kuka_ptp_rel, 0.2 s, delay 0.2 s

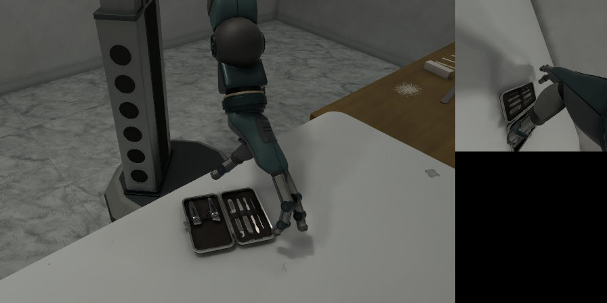R joints 72 89 48 6 -38, 278 -693 33, -32 -22 -92, 73 -67 -9, 96, tips 16 -22 119, 27 143 97, 4 121 116. Torso joints 807. Camera 275 -1113 451, -5 79 -61, 100 8 3

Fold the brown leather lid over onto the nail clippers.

PTP_REL {A1 0.03, A2 1.58, A3 -1.57, A4 -0.35, A5 -0.64}
